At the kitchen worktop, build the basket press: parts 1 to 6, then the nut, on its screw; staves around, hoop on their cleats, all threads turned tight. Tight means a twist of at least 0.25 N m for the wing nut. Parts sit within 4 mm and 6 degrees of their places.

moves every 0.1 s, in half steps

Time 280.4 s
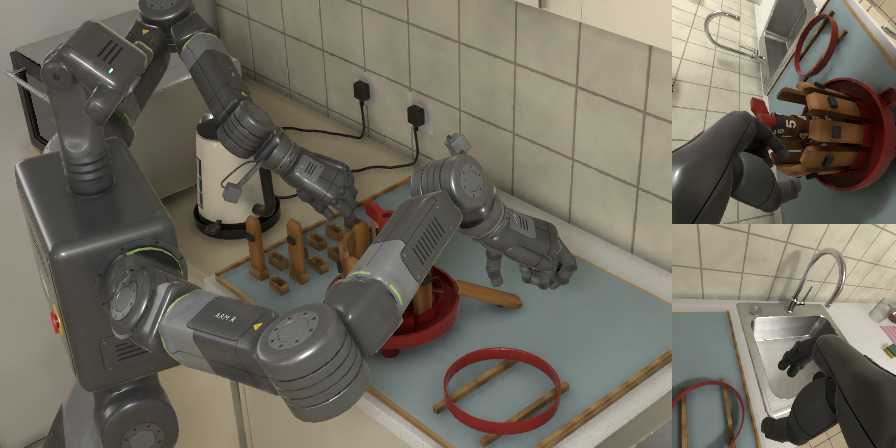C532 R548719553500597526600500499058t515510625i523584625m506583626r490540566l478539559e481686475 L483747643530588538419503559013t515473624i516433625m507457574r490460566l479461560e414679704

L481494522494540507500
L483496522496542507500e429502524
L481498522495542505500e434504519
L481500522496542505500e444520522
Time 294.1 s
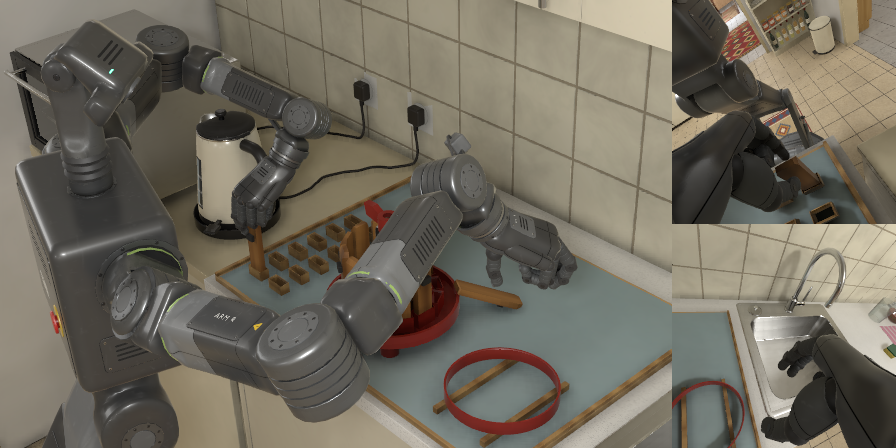C532 R548719553500597526600500499058t515510625i523584625m506583626r490540566l478539559e481687475 L444766671489599513577500564011t515471624i515435625m506457574r490460566l478461560e406702713

Lt500496500i501505500
Lt500496500i500505500
Lt500496500i500505500
Lt500496500i500505500
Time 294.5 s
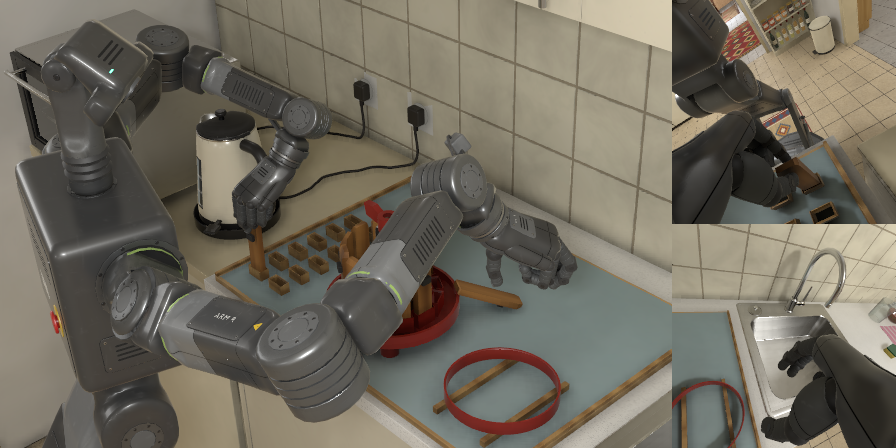C532 R548719553500597526600500499058t515510625i523584625m506583626r490540566l478539559e481687475 L444766671489599513577500564002t515466624i516441626m506457574r490460566l478461560e406702713

Lt501500500i500502500
Lt501495498i501507497m500500499l500500499
Lt501489496i502512495m500500497r500500497l501500497
Lt501485495i502513495
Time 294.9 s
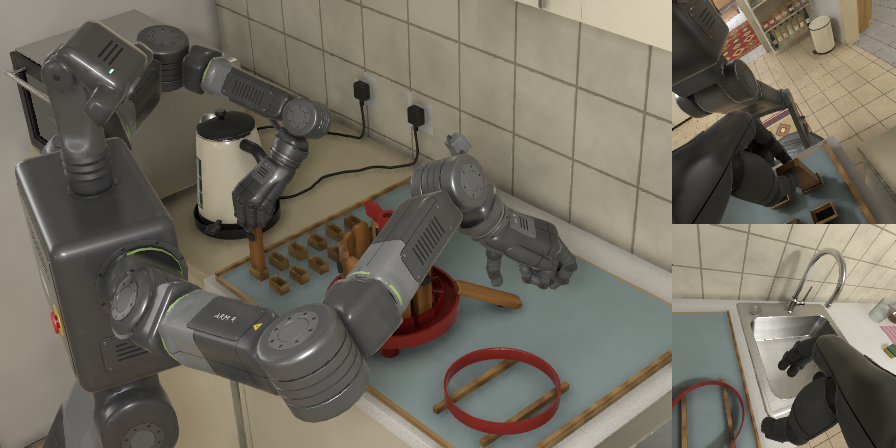C532 R548719553500597526600500499058t515510625i523584625m506583626r490540566l478539559e481687475 L444766671489599513577500564001t515466624i516444625m506457573r490460565l479461558e406702713

L498488501m500500497r500500497l501499497
L498466501m500500497r500500497l501500498
L498446499i502513495m500500497l500500498
L499434496500498500500m500500497r500500497l500500498e494472498
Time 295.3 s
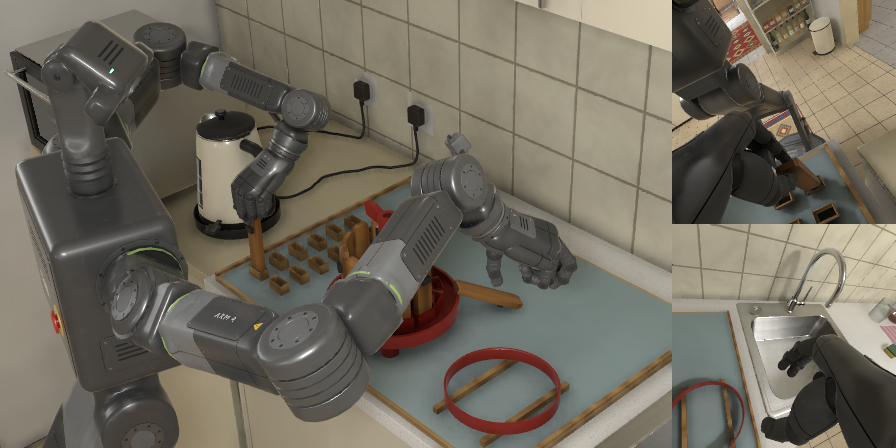C532 R548719553500597526600500499058t515510625i523584625m506583626r490540566l478539559e481687475 L444761671489599513577500564000t515465624i516443625m506456569r490460561l479461555e405700713

L501430475500490500500e502466494
L504426447500480500500m500500497r500499497l500499498e509460490
L509436424500470500500
L514446413500462500500m500500497r500499498l500499498
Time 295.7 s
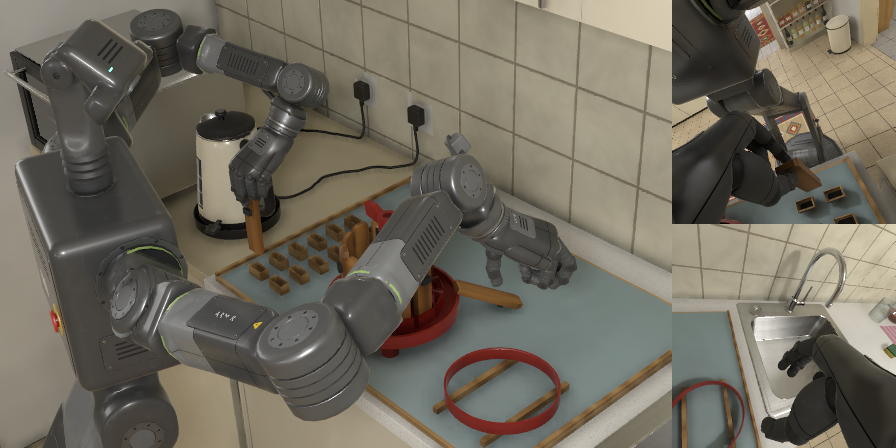C532 R548719553500597526600500499058t515510625i523584625m506583626r490540566l478539559e481686475 L445747662488599512569500572000t515465624i516443625m507456566r490459558l479460553e407693712

L516458411500460500500
L519464416500458500500e526472482
L522464421498458499500m500499498r500499499l500499499
L525464426498458499500
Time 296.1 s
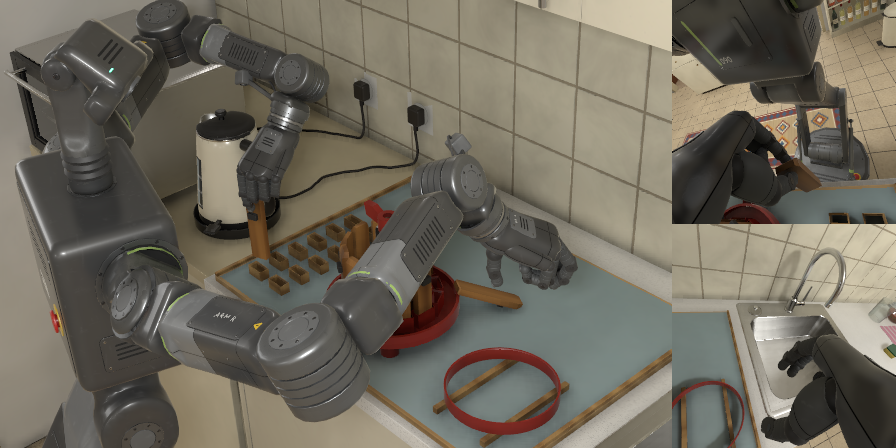C532 R548719553500597526600500499058t515510625i523584625m506583626r490540566l478539559e481686475 L449739645485598509546499589000t515465624i516443625m507456564r490459557l478459551e412688708

L528464431498460499500
L530464436498460499500t502487496r499498499e517470482
L534464443498458499500
L537464448500458500500
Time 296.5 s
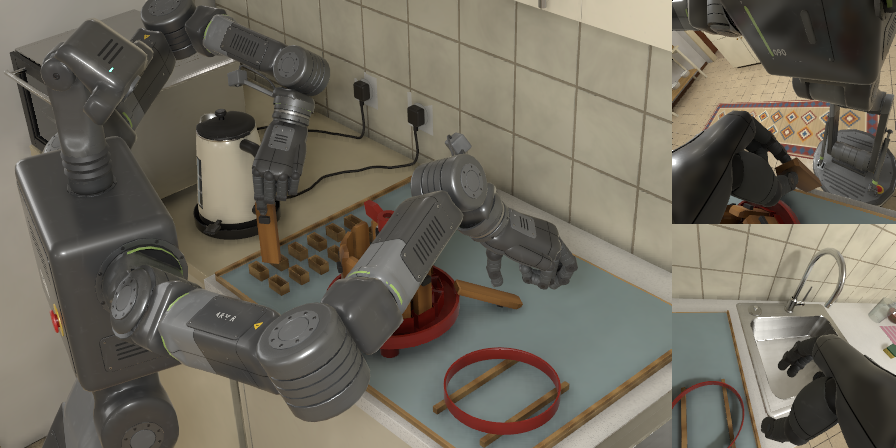C532 R548719553500597526600500499058t515510625i523584625m506583626r490540566l478539559e481686475 L456732631483598504520500598001t515465624i516443625m507455563r490457556l478458551e416682705

L540464453501458498500
L543464458499460498500
L545464465499460498500e514486485
L546464469498460499500e513484485
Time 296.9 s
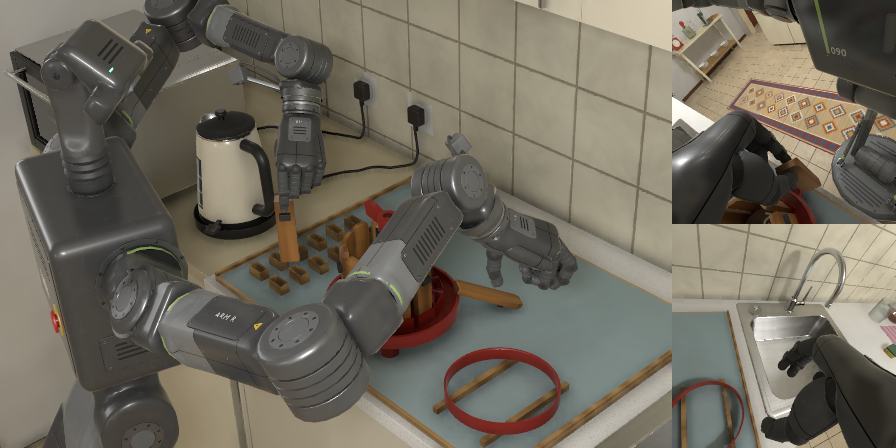C532 R548719553500597526600500499058t515510625i523584625m506583626r490540566l478539559e481686475 L465726622483599499492500600001t515465624i516443625m507455563r490457556l478458551e419677701

L551464473500458500500
L554464478501458498500
L556464485501460498500
L559462489499460498500
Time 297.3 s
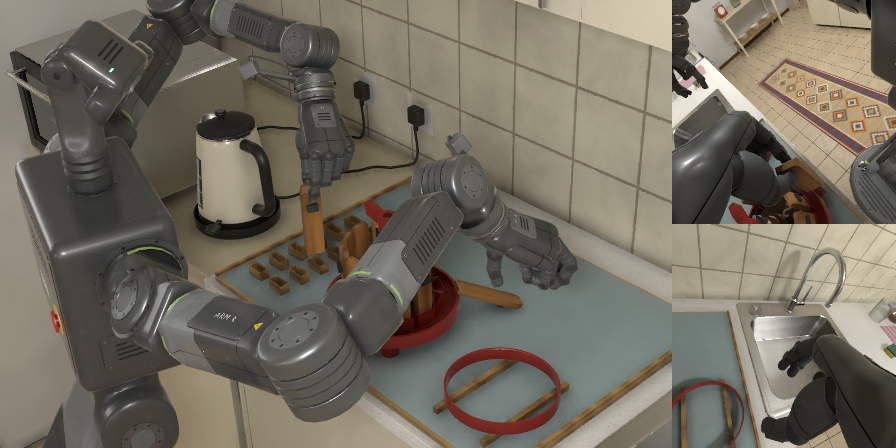C532 R548719553500597526600500499058t515510625i523584625m506583626r490540566l478539559e481686475 L476718617484599494464500593001t515465624i516443625m507455563r490457556l478458551e421672697

L560464494498460499500e504464472
L563464499500460500500e505460468
L567462504501460498500e507462467
L570462509501460498500e509468467
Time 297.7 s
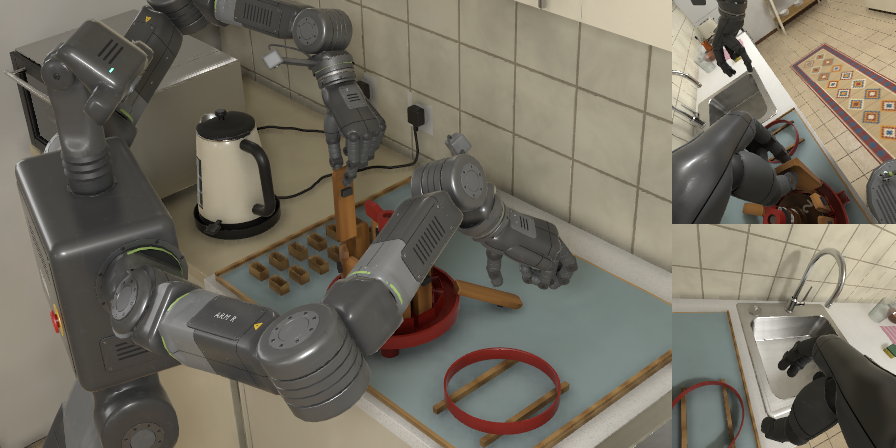C532 R548719553500597526600500499058t515510625i523584625m506583626r490540566l478539559e481686475 L490712616486599490439500580001t515465624i516443625m507455563r490457556l478458551e423665691

L573464514501458498500e512472466
L576466519500458500500e515474463
L578476524501460498500e518480464
L581494529501460498500e525486463
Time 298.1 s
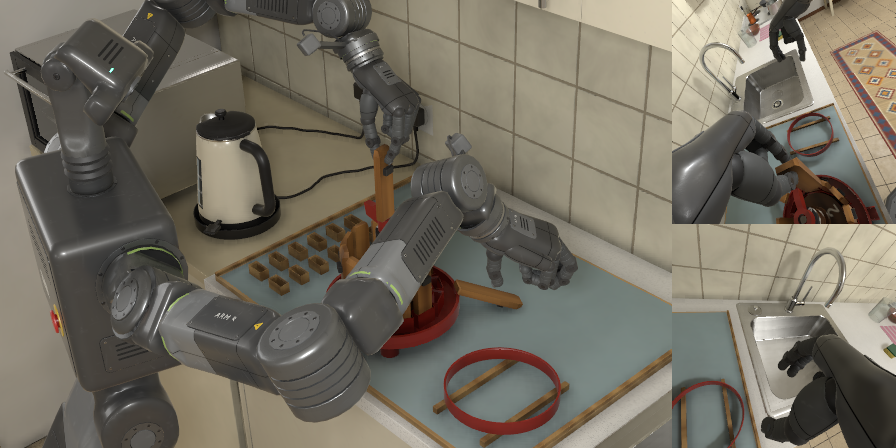C532 R548719553500597526600500499058t515510625i523584625m506583626r490540566l478539559e481686475 L506705620490599486419500559001t515465624i516443625m507455563r490457556l478458551e426660683

L575528529501464498500e526498472
L563566528500470500500e530512481
L545598523500478500500
L530610519501484498500e531542509
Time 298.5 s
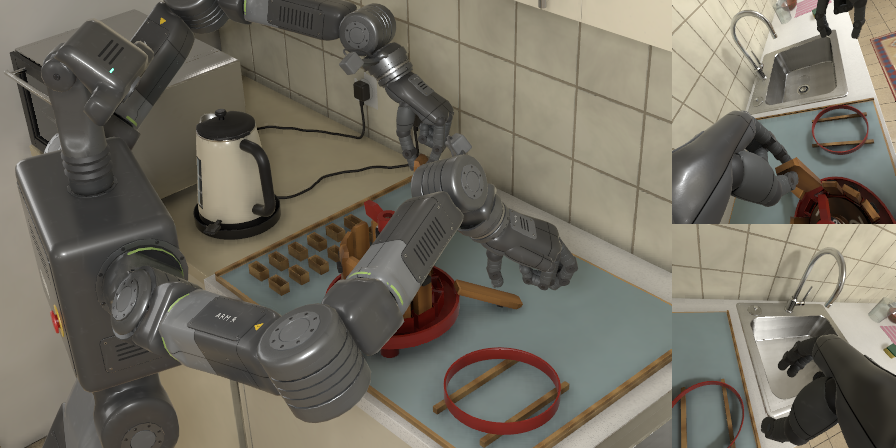C532 R548719553500597526600500499058t515510625i523584625m506583626r490540566l478539559e481686475 L519716625492599485409499541001t515465624i516443625m507455563r490457556l478458551e432662680

L518616511501490498500e530546512
L510614507501494498500e529542506
L505600504501496498500e527532499
L501580502e521526498
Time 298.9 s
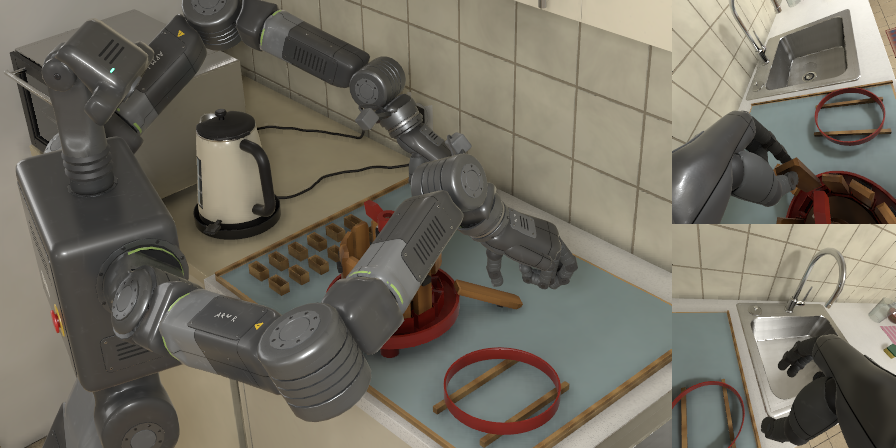C532 R548719553500597526600500499058t515510625i523584625m506583626r490540566l478539559e481686475 L523739627494599484407500536001t515465624i516443625m507455563r490457556l478458551e438670681

L498554501e515518498
L497524503e507508498
Le502502499
hold
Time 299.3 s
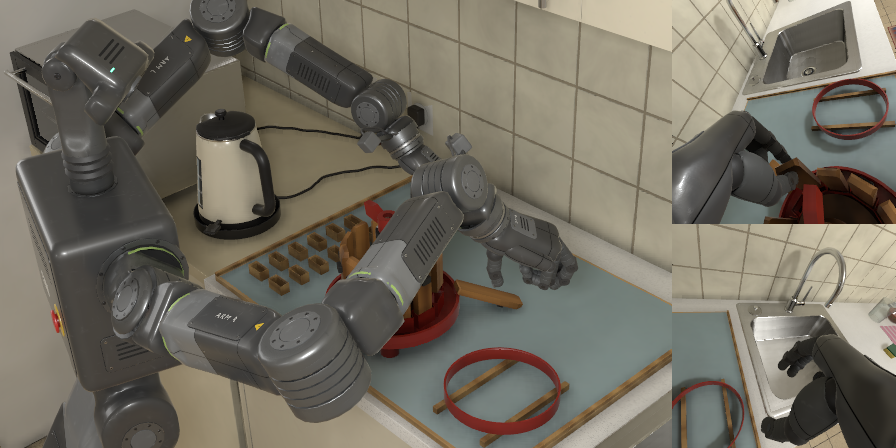C532 R548719553500597526600500499058t515510625i523584625m506583626r490540566l478539559e481686475 L523746627494599484407500535001t515465624i516443625m507455563r490457556l478458551e440673681

hold
hold
hold
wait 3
L495504503498496501500
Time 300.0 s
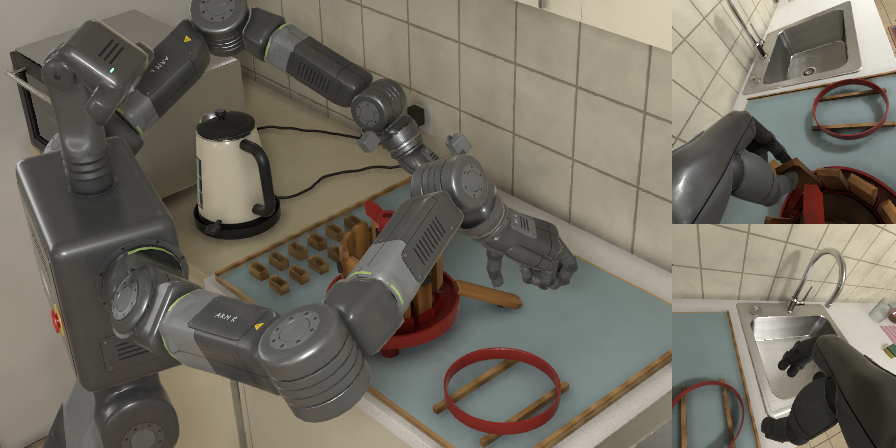C532 R548719553500597526600500499058t515510625i523584625m506583626r490540566l478539559e481686475 L523746627494599485407500535001t515465624i516443625m507455563r490457556l478458551e440673681

L493512504498492501500
L493522504
L496524501
L496528501
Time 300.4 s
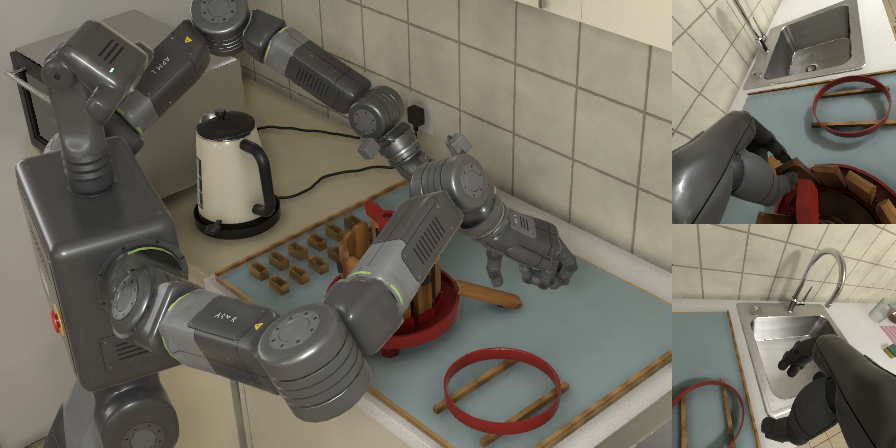C532 R548719553500597526600500499058t515510625i523584625m506583626r490540566l478539559e481686475 L522750627494598483405500532001t515465624i516443625m507455563r490457556l478458551e440673681

L498528501
L498530501
L498530501
L496520501e508516502
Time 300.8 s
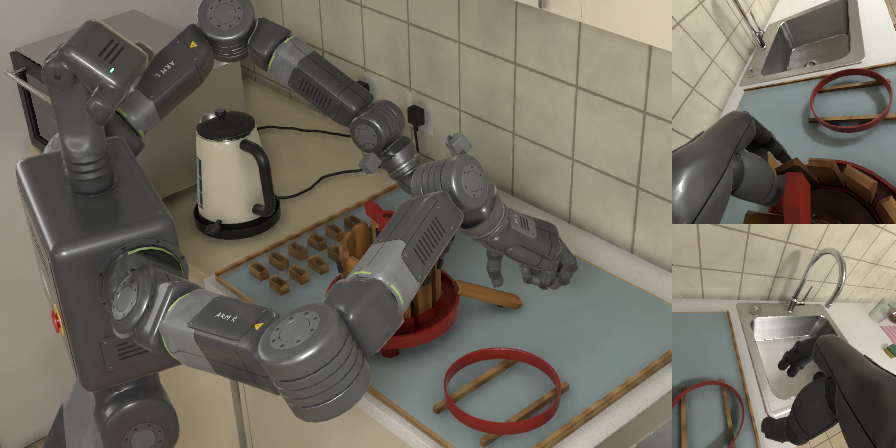C532 R548719553500597526600500499058t515510625i523584625m506583626r490540566l478539559e481686475 L522757627494598483405500532001t515465624i516443625m507455563r490457556l478458551e442676681

hold
hold
hold
R502516515497492503500t500503500i500497500m500497500 Lt502490497i502509497
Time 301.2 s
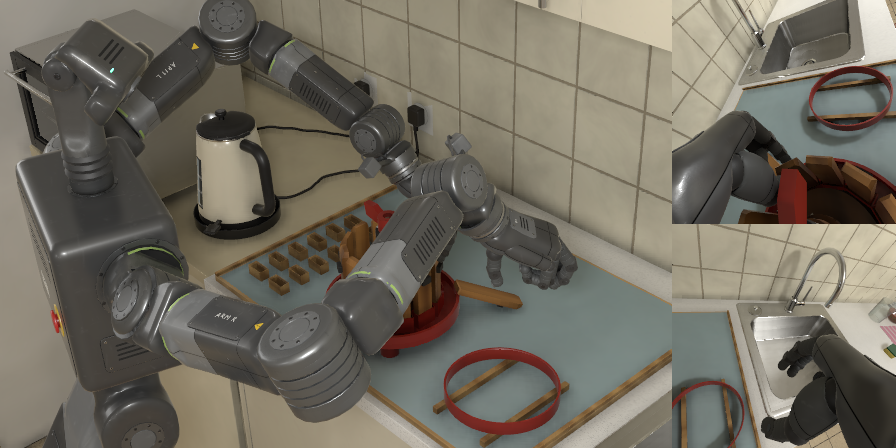C532 R548719553500597526600500499058t515510625i523584625m506583626r490540566l478539559e481686475 L522758627494598483405500532001t515465624i516443625m507455563r490457556l478458551e442677681

R510538532494484507500t500508500i500492500m500491500 Lt501497499i501503499
R515564550491476510500t500512500i500488500m500487500 Lt500501500i500499500
R519574559489472511500t500511500i500488500m500487500 Li499499500
R520580562486468513500t500510500i500495500m500494500 Lt500502500i499499500
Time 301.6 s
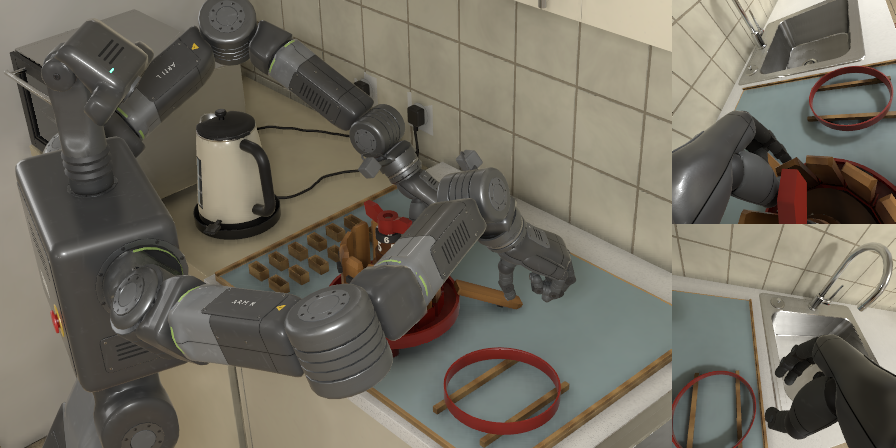C532 R551732562489598518598508516032t515522625i523570626m506569626r490540566l478539559e487685482 L522758627494598483405500532004t515467624i516441626m507455563r490457556l478458551e442677681

R520580562487468511500t500503500i500494500m500496500e552496568 Lt500502500i500498500
R520580562487468511500t500504500e552502575 Lt500506500i500493500m500500502r500501501l500501501
R520580564485468508500t500503499m500496499e552510581 L496494501i499493500r500501502
R518580563485468508500t500502500m500499500e550520582 L495476503t500503500i499495500m500501507r500502506l501502505
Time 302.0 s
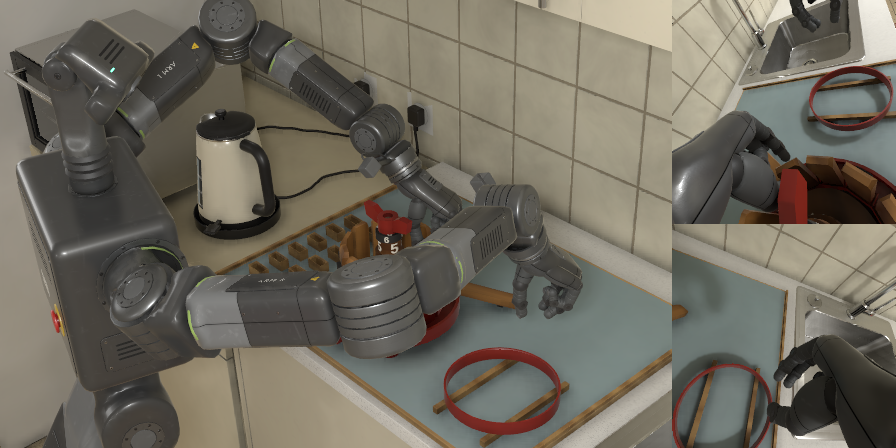C532 R555749574479598504591518536023t515527624i523566626m506565625r490540566l478539559e497685497 L522757627494598483405500532012t515472624i515435625m507455565r490458557l478459552e442676681

R518578563485468508500t500501500 L494452507500498500500m500501504r500501504l501501503
R518578563486468506500m500501500 L487428515m500501507r500503504l501501506
R516580561484468506500 L478414525500496500500m500500505r500501505
R514584556484470504500 L463410544500494500500m499500505l500501504e441464533
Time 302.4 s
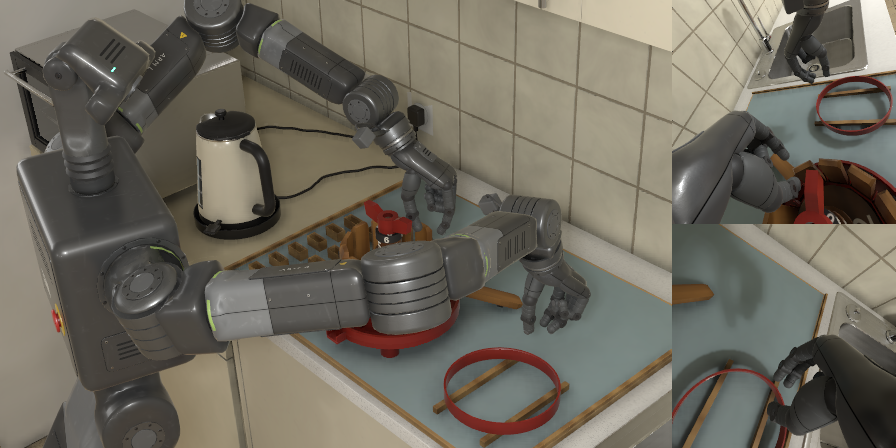C532 R559765586474596488580528553024t515527625i523566626m506566625r490540566l478539559e506692514 L520743631495598483405500530012t515472624i515434626m507457572r490460564l479461558e437672684

R513584551487472503500 L450416561500492500500r500499503e427464540
R508574538491480502500 L436442580500490500500e417478554
R504556522494488500500 L427466592500490500500e410504568
R502530509 L423486597499488502500e408530578
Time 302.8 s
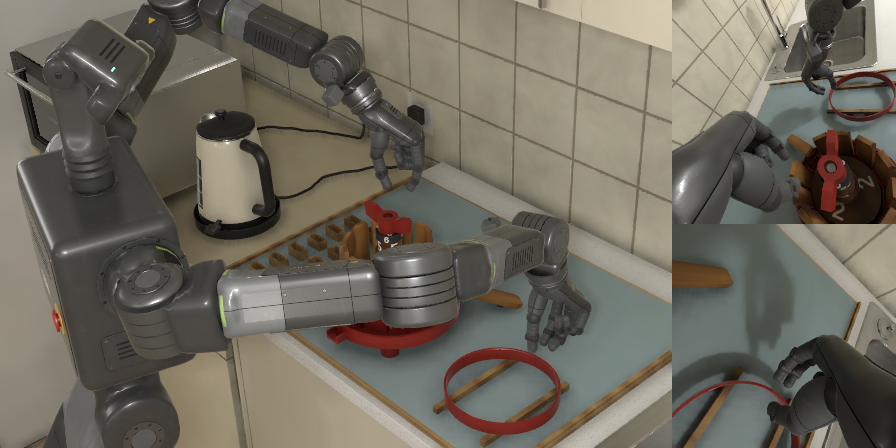C532 R561779592475594479572533561024t515527625i523566626m506566625r490540566l478539559e510701528 L507733647496598483403500524012t515472624i515434626m506457574r490460566l478461560e420667694

L423494597499488502500e407542574
R498498499 L423498597499488502500e405550567
L424498595500488500500e403554558
L424498593502488501500e402552545
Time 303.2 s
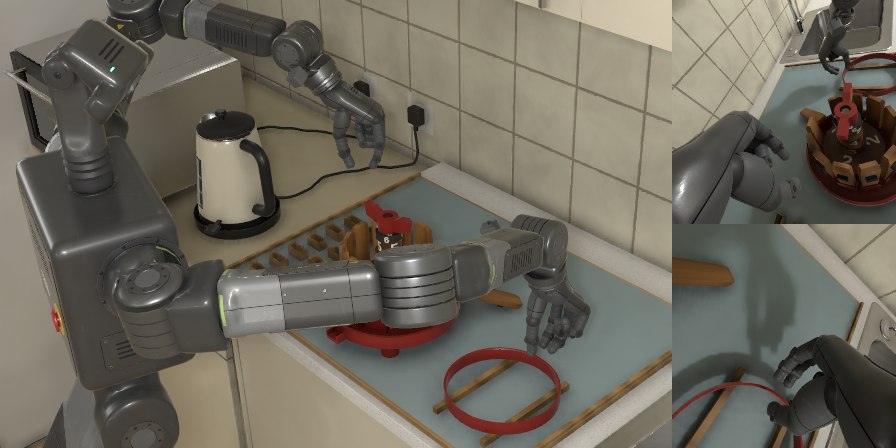C532 R561780592475594479572533561024t515527625i523566626m506566625r490540566l478539559e510702528 L492733666498598482401500515012t515472624i515434626m506457574r490460566l478461560e400676708

L424498595502488501500e402556537
L424498595500488500500e405562530
L426498594500488500500
L426502594499488502500
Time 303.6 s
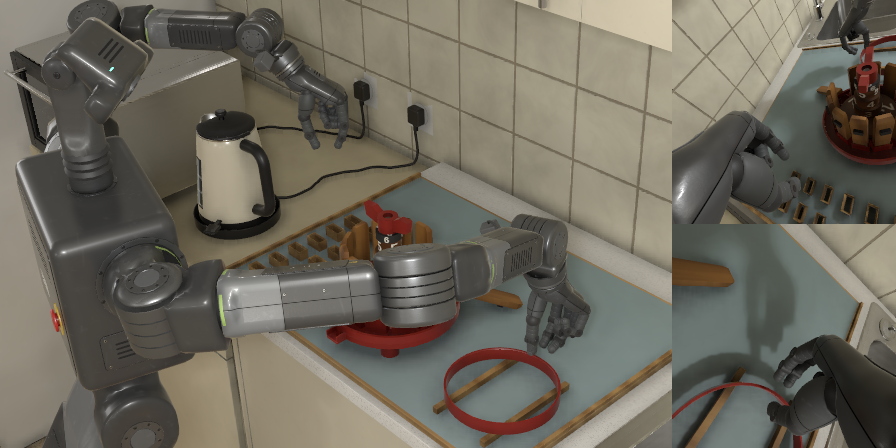C532 R561780592475595479572533561024t515527625i523566626m506566625r490540566l478539559e510702528 L477733685500598482400501506012t515472624i515434626m506457574r490460566l478461560e380688714

L430508588501490502500
L445524570502492501500
L465534542502494501500
L483528518
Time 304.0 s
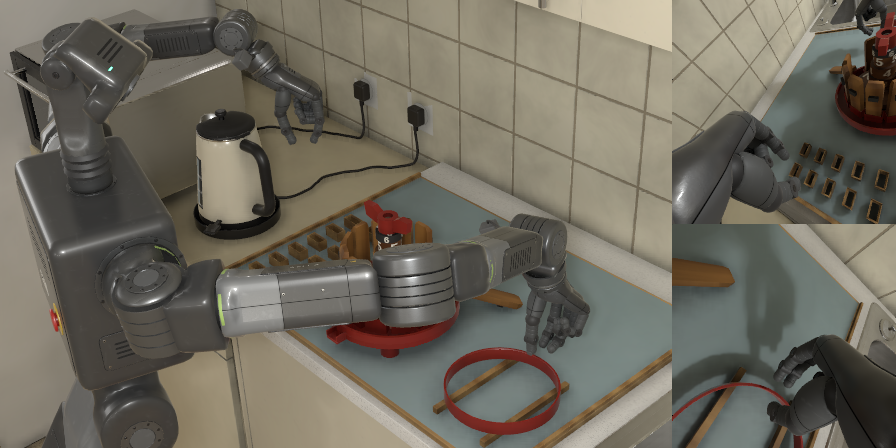C532 R561780593475595479572533561024t515527625i523566626m506566625r490540566l478539559e510702528 L467738698500598482400500501012t515472624i515434626m506457574r490460566l478461560e367699714

hold
hold
hold
hold
hold
